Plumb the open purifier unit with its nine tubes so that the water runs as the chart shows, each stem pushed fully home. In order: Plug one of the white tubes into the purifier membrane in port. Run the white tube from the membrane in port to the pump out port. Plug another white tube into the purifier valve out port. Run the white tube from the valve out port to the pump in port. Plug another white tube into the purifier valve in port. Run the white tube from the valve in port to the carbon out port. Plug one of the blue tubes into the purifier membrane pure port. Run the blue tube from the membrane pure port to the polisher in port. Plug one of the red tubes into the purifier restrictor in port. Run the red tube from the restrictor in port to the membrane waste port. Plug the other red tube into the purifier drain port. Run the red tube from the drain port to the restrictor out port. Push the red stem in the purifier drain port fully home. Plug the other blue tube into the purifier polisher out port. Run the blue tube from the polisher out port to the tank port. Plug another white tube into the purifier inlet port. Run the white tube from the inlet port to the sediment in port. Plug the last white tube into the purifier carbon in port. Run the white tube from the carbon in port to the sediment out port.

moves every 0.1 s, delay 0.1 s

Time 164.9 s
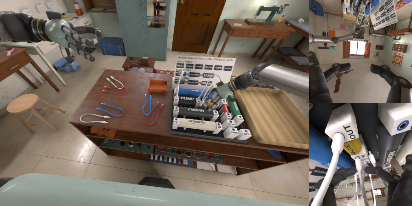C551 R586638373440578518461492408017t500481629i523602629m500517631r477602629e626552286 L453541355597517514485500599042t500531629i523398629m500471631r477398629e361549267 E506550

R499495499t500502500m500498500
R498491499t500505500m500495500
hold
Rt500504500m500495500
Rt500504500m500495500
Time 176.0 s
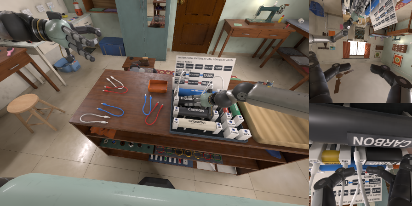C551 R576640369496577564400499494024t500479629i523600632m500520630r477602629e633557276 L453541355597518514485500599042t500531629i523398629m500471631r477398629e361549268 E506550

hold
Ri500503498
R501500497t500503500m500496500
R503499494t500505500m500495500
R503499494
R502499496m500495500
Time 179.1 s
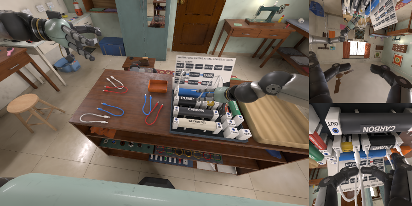C551 R587621358494577563400491502002t500488629i523580644m500508631r477582644e643550257 L453540355597518514485500599042t500531629i523398629m500471631r477398629e361548268 E506550

R522498475500497500500i500498500r500499500
R522498475500498500500
R514499483i500499500r500499500
R505499493r500498501
Rr500497501
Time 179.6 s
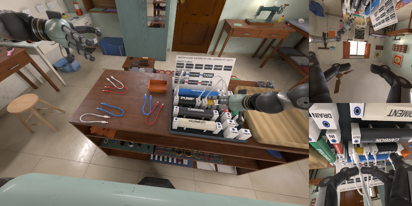C551 R596620347492577563400491499002t500488629i523577645m500508631r477580644e646552243 L453540356597518514485500599042t500531629i523398629m500471631r477398629e361549268 E506550

hold
hold
hold
R500505500504504505500
R500510503507507509500
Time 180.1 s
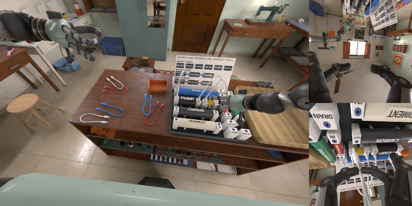C551 R596621348491576565401488501002t500488629i523578645m500508631r477577645e647552242 L453540356597518514485500599042t500531629i523398629m500471631r477398629e361548268 E506550

R500512503507508509500
R500511503506507508500
R499511502505506506500
R499510502504504504500
R500506501
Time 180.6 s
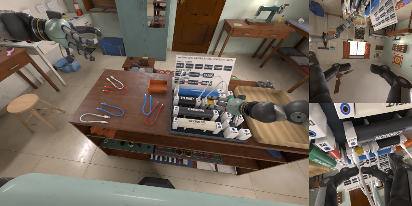C551 R596627350491568573404475511002t500488629i523577645m500508631r477577645e647555239 L453540356597518514485500599042t500531629i523398629m500471631r477398629e361548268 E506550

hold
hold
hold
hold
hold
R500501499499502502500
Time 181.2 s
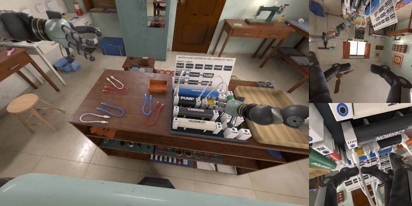C551 R596628350491567573404474511002t500488629i523577645m500508631r477577645e647556239 L453540356597518514485500599042t500531629i523398629m500471631r477398629e361548268 E506550

R500503499498503504500
R499504500
R499504501
R500504501
R500503501
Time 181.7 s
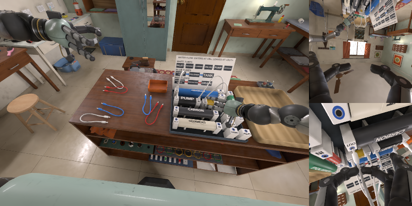C551 R596631351490568572405472514002t500488629i523577645m500508631r477577645e647556241 L453540356597518514485500599042t500531629i523398629m500471631r477398629e361548268 E506550

R500503501
R500503500
R500503499
R500504498
R500506497t500510494
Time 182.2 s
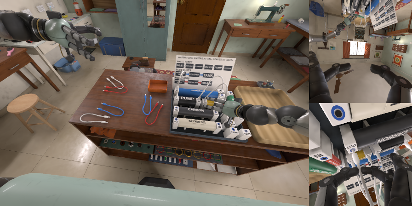C551 R596633352490568573405472514002t500488629i523577645m500508630r477577645e647557242 L453540356597518514485500599042t500531629i523398629m500471631r477398629e361548268 E506550

R501508496
hold
hold
hold
hold
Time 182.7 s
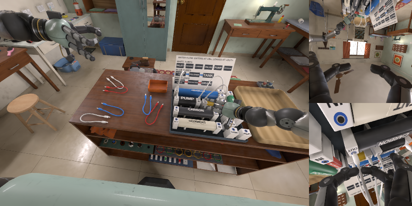C551 R596634351490568573405472514002t500489629i523577645m500508630r477577645e647557242 L453541356597518514485500599042t500531629i523398629m500471631r477398629e361548268 E506550

R500503497
R501505496
R501509495
R501513495e499500504
R501515495
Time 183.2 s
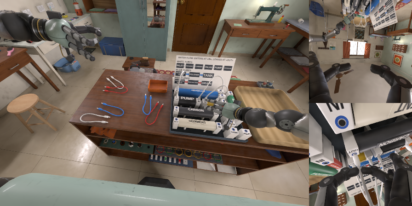C551 R596635351490567573405471514001t500489628i523577645m500508629r477577645e647557242 L453541356597518514485500599042t500531629i523398629m500471631r477398629e361549269 E506550

R501517495m500483492
R501519495498500500500
R501519495m500483493
R500520496
R500521496t500508498m500483494
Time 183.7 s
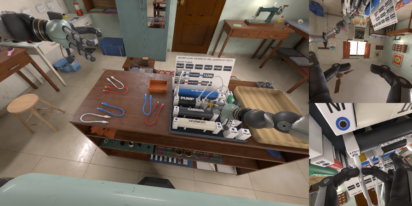C551 R597636352491567574405472514001t500491625i523577645m500509627r477577645e647557243 L453541356597518515485500599042t500531629i523398629m500471631r477398629e362549270 E506550

R500522497
R500522497
hold
R499520496
R499514496
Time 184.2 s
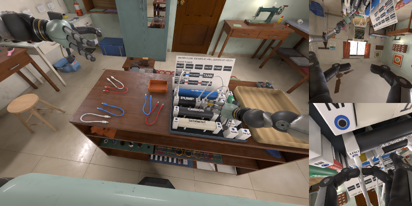C551 R597637353491567573405472514001t500491625i523577645m500509626r477577645e647557244 L453541356597518515485500599042t500531629i523398629m500471631r477398629e362549270 E506550

R500509496
R500509497
hold
hold
hold
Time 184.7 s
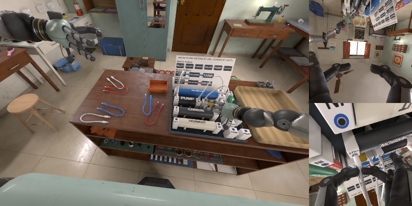C551 R597636352491568573405472514001t500490627i523577645m500509628r477577645e647557243 L453541356597518514485500599042t500531629i523398629m500471631r477398629e361549269 E506550

R500501497
R500494497
R501495498t500509496
Rm500483491
hold
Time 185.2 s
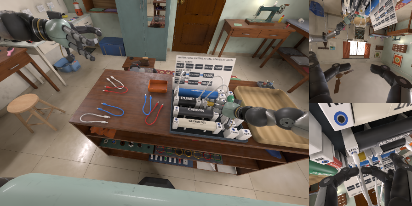C551 R596634351490569572405472514001t500489629i523577645m500508630r477577645e647556242 L453541356597518514485500599042t500531629i523398629m500471631r477398629e361548268 E506550

hold
Rt500508495m500486492
Rt500504497i500507497m500492495r500507497
Rt500496499i500514492m500503499r500514492
Rt500491500i500519489m500511500r500522486
Rt500490500m500513500r500519487
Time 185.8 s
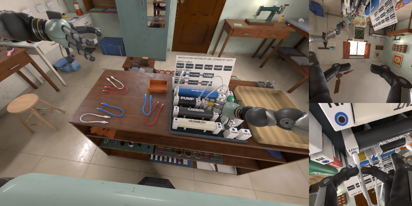C551 R596634351490568572405472514005t500487628i523586641m500509630r477586641e647556242 L453541356597518514485500599042t500531629i523398629m500471631r477398629e361548268 E506550

Ri500512492m500511500r500513490
R500499499i500508494m500507500
Rt500498500m500502500
R500499499500499499500m500499500
R500500499498495496500
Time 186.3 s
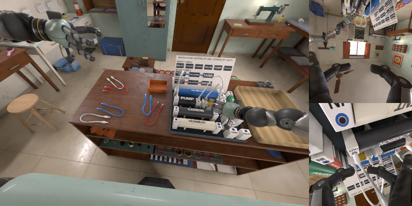C551 R596634351490568572405472514026t500478628i523602630m500522630r477602629e647556242 L453541356597518514485500599042t500531629i523398629m500471631r477398629e361548268 E506550

R500500500496490493500m500498500
R500500500495487491500
R500501500495487490500t500501500
R499501499495487490500
R499501499495488491500
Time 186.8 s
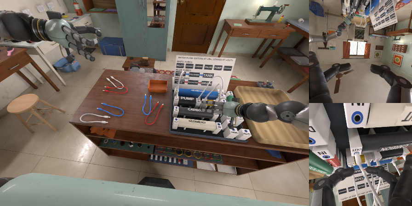C551 R596635351487576564401487496024t500478629i523603629m500520630r477602629e646555246 L453541356597518515485500599042t500531629i523398629m500471631r477398629e361548268 E506550

R500500499497493495500
hold
hold
hold
R499499499t500503500m500497500
R498500499t500504500m500495500
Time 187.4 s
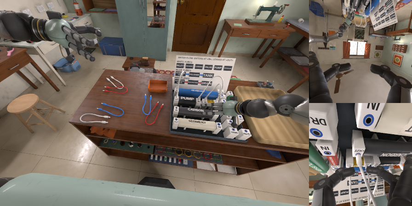C551 R596635351487579560401493487023t500479629i523603629m500519630r477602629e645555248 L453541356597518514485500599042t500531629i523398629m500471631r477398629e361548268 E506550

Rt500504500
Rt500504500m500495500
Rt500503500m500495500
Rt500503500m500495500
Rt500503500m500495500
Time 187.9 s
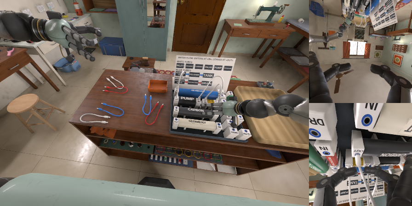C551 R595636351487579560401493488012t500483629i523603629m500513630r477602629e645555248 L453541356597518514485500599042t500531629i523398629m500471631r477398629e361548268 E506550

Rt500504500m500495500
Rt500504500m500495500
Rt500504500m500495500
Rt500504500m500495500
Rt500505500m500495500
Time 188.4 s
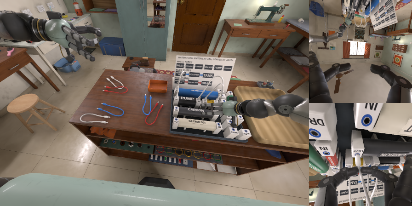C551 R596636351487579560401493488002t500487630i523603629m500507631r477602629e645555248 L453541356597518514485500599042t500531629i523398629m500471631r477398629e361549268 E506550

Rt500503499m500499499
Rt500504497i500499501m500494496r500499501
Rt500508494i500495505m500488492r500497503
Rt500509494i500494505m500485491r500495505
Rt500506496i500494505m500489495r500494505
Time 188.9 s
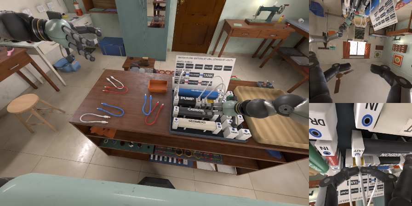C551 R596636351487579560401493488001t500488630i523601631m500507631r477601630e645555248 L453541356597518514485500599042t500531629i523398629m500471631r477398629e361549268 E506550

Ri500492506m500491496r500494505
Rt500507496i500495504m500490495r500494505
R500500500t500508495m500488493r500493505
R500503499t500509494i500499501m500486492
R500506498t500510494m500485491r500494504
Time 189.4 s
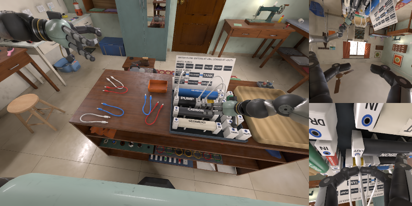C551 R596636351487578561401493488000t500488630i523590639m500506631r477591639e645555248 L453541356597518514485500599042t500531629i523398629m500471631r477398629e361549268 E506550

R500507498t500511493m500484490r500494504
R500507498r500494504
Rr500496502
Rr500499500
hold
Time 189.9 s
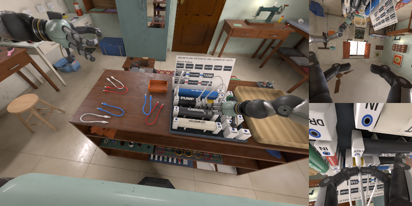C551 R596636351487578561401493488000t500489629i523588641m500506630r477584643e646555248 L453541356597518514485500599042t500531629i523398629m500471631r477398629e361549269 E506550

R501508497r500498501
R502509497r500496502
R502513495
R501516494
R501518494r500497501
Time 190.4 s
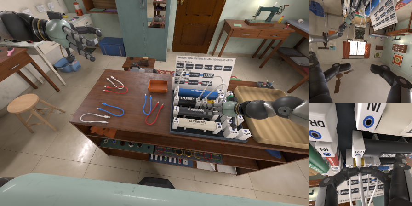C551 R596638350487578561401493488000t500488629i523588641m500507630r477581644e646556248 L453541356597518514485500599042t500531629i523398629m500471631r477398629e361549269 E506550

R500515496t500509495m500486492
R500515497t500507497i500502498m500490496r500500499
R500516498t500505499i500504497m500493499r500506497
R500516498i500507495m500493499r500510495
R500517499i500508494r500510495
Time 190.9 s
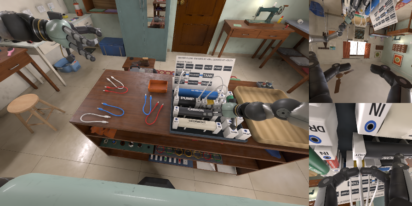C551 R597638351487578562401493488001t500488628i523590640m500507628r477586641e646556249 L453541356597518515485500599042t500531629i523398629m500471631r477398629e362549270 E506550

R500518499i500508494r500508495
hold
R499513499
R499507499i500505496r500503498e499498505
R499505500e500497504
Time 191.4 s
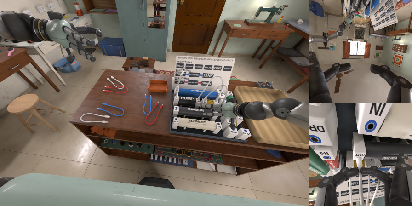C551 R596638351487578561401493488001t500488628i523593637m500507629r477592637e646555249 L453541356597518515485500599042t500531629i523398629m500471631r477398629e361549269 E506550

hold
Rt500505499
hold
hold
R500503500
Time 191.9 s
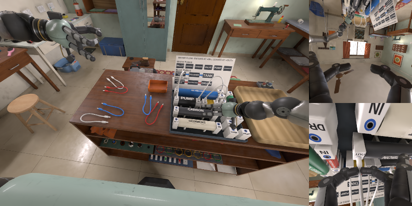C551 R596638351487578561401493488001t500488628i523594636m500507629r477593636e646555249 L453541356597518515485500599042t500531629i523398629m500471631r477398629e361549269 E506550

R500498499
R500498499
R500499499
hold
hold
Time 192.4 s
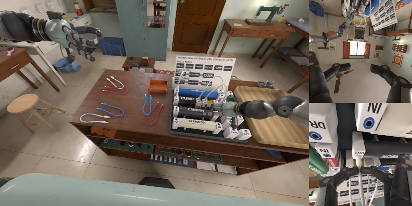C551 R596637350487579560401493488001t500488630i523594636m500506631r477593636e645555248 L453541356597518514485500599042t500531629i523398629m500471631r477398629e361549268 E506550

Ri500504497 Lt500498500
Rt500503498m500495498r500501499 Lt500495500m500504500
Rt500498499m500503499r500505496 Lt500494500m500505500
Rt500492500i500504496m500511500r500508494 Lm500505500
Rt500491500i500504496m500513500 Lm500505500
Rt500491500m500512501r500506496 Lt500498500m500505500
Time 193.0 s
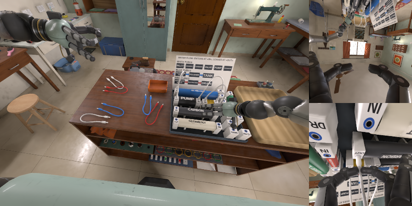C551 R596637350487579560401493488013t500483629i523597634m500514630r477600631e645555248 L453541356597518514485500599032t500526629i523398629m500476631r477398629e361549268 E506550

Rt500495499m500506500 Lt500498500
Lt500497500
Rt500499500 Lt500501499
Lt500498498i500501501m500505498r500502502
Lt500499500i500500499m500501500r500499500
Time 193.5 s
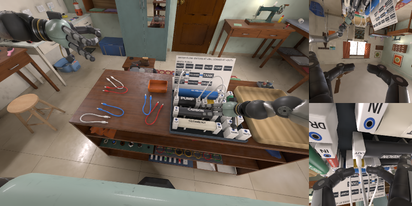C551 R596637350487579560401493488024t500478629i523597634m500520630r477601630e645555248 L453541356597518514485500599024t500524628i523398630m500482630r477398630e361549268 E506550

R502497494 L502502500504500502500t500499500m500502500
R504493485 L505506501511501505500t500496499i500501501m500505498r500502501
R507487479i500504496 L508508502515501508500t500499500i500496496m500498500r500500499
R509482478 L509509502516501509500i500496496m500497501r500498498
R510474480500499500500 L508510502516501508500t500500501
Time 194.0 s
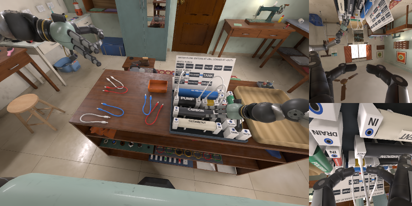C551 R599631342487579560401493487024t500478629i523597634m500520630r477601630e647554238 L456545357595526518488476596023t500522629i523400631m500481630r477401632e362548270 E506550

R510466483 L508510503516501508500i500496497m500498501r500496496
R509458486500498499500 L508509503516501508500r500496496e501495504
R508453488499497499500 L508509503516501508500i500497497e502493503
R507450489499497500500 L507509502515501509500i500499499r500498498e501496504
R507447489499497500500 L508510502515501509500
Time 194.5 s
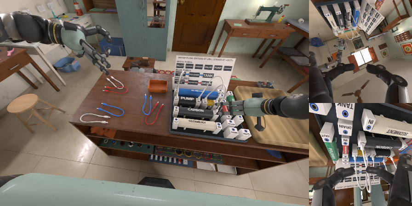C551 R603609335485579560402493483024t500478629i523596634m500520630r477601630e648552226 L460550359591534524496450587024t500522629i523397629m500480631r477401632e363545272 E506550

R505449490499496499500 L508510503515501509500
R501452492499495499500 L508509503515502509500
R492458497499493500500 L508509503515503509500r500498498
R481468502499490500500 L507510503514504510500
R470478507499486500500 L507510503514504510500
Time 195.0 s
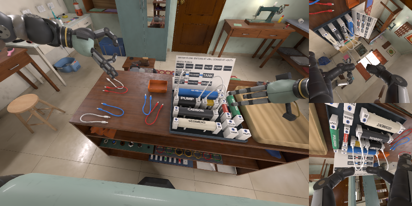C551 R601586333478579557404494472024t500478629i523596634m500520630r477601630e647549229 L464556362586542530511428569024t500522629i523397629m500480631r477403634e364544275 E506550

R461486511500483500500 L508509503513504510500r500494495
R457490513500481500500e495485534 L508509502513504511500
R456490513500481501500e494484534 L508509502514504511500r500493494
R456490513501482501500e492485534 L508509502514503510500r500497497
R455491512501482501500 L507509502514503510500
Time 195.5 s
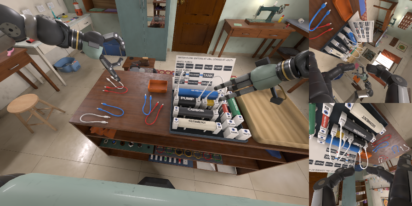C551 R575579340458579545422493438024t500478629i523596634m500520630r477601630e645541247 L469562364578551537533417545024t500522629i523397629m500480631r477397629e366542279 E506550

R456491513500481501500 L507509502513504510500
R455491513500481500500 L508509503513505511500
R455491514501482500500 L508509503512506511500
R456491513500482501500 L508509502512506511500
R467493508500486501500 L508509502512506512500e509490511
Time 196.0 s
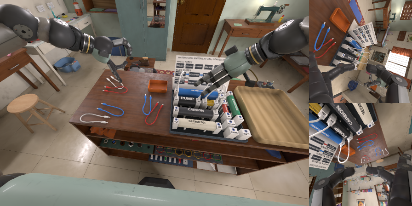C551 R552575347446579529445493417024t500478629i523596634m500520630r477601630e636534268 L473567366572557541552418523024t500522629i523397629m500480631r477397629e369540284 E506550

R486496502 L508509503511506512500
L509508502511506512500
R502498498 L510509501511506513500
L509509502511507513500
L508510503511507512500
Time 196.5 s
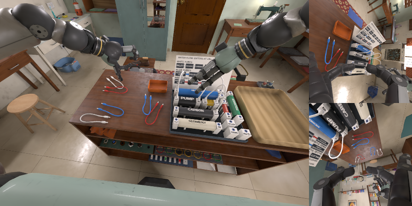C551 R549574348444579526449493414024t500478629i523596634m500520630r477601630e634533271 L477573369562564545572430499024t500522629i523397629m500480631r477397629e374536290 E506550

L507511504511506512500
L508510503511506512500
L507506501508505509500
L503502499
L500500498501500501500
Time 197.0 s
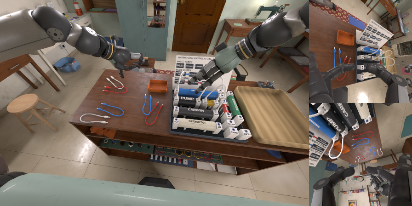C551 R549574348444579526449493414024t500478629i523596634m500520630r477601630e634533271 L480577370555567550582445482024t500522629i523397629m500480631r477397629e378534294 E506550

hold
L499499499
hold
hold
L499499500
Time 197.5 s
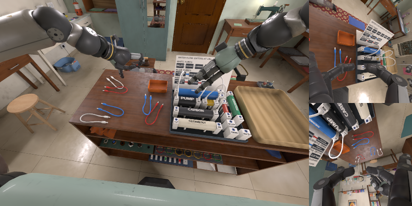C551 R549574348444579526449493414024t500478629i523596634m500520630r477601630e634533271 L480577370555567550582446482024t500522629i523397629m500480631r477397629e378534294 E506550

hold
hold
L500503499499500501500
L500521502495500506500
L501540506490500511500
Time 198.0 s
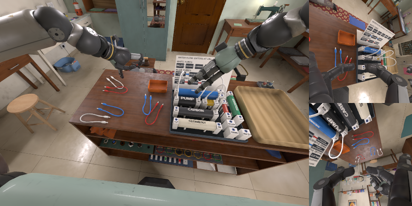C551 R549574348444579527449493414024t500478629i523596634m500520630r477601630e634533271 L480581371553570548584448484024t500522629i523397629m500480631r477397629e380534297 E506550

L502550509488500514500e531495529
L502551509488500514500
L501549507488499514500
L500550507487499515500
L501549508488500514500
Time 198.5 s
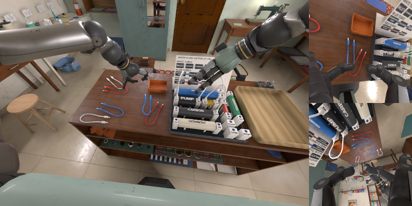C551 R549574348444579526449493414024t500478629i523596634m500520630r477601630e634533271 L480612376529592526596471495024t500522629i523397629m500480631r477397629e399533312 E506550

L502550508488500514500
L501551508488500515500
L501546508489500514500
L501528504493500508500
R499499498
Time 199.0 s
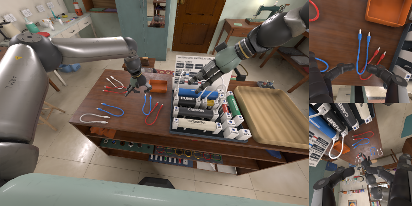C551 R549574348444579526449493414024t500478629i523596634m500520630r477601630e633533270 L480634379509599507600491498024t500522629i523397629m500480631r477397629e424541323 E506550

hold
hold
hold
hold
L500501500
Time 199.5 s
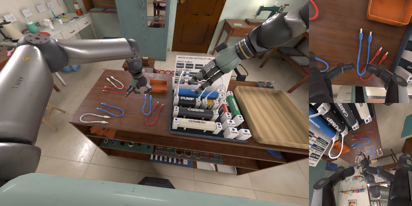C551 R549574348444579527449493414024t500478629i523596634m500520630r477601630e634533271 L480634380509599507600491499024t500522629i523397629m500480631r477397629e425540324 E506550

hold
hold
hold
L498510487494500504500
L497521475487500507500
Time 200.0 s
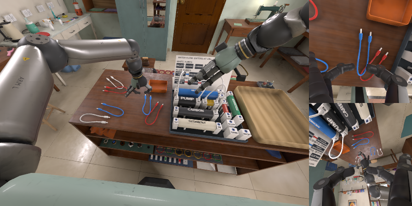C551 R549574348444579527449493414024t500478629i523596634m500520630r477601630e634533271 L480636378507600504600493499024t500522629i523397629m500480631r477397629e427541324 E506550

L498525471485500507500
L498524473486501507500
L498525477488501506500
L499524483492500504500
L498523490496500502500
